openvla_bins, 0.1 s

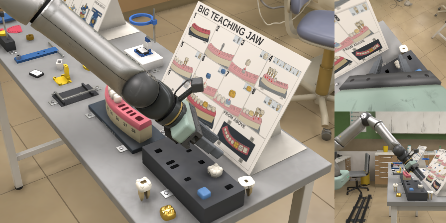R 105 74 1135, 72 54 44, 10 54 -83, 45. Camera 809, 0 -83 -56

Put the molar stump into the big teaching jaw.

139 137 122 128 117 123 105
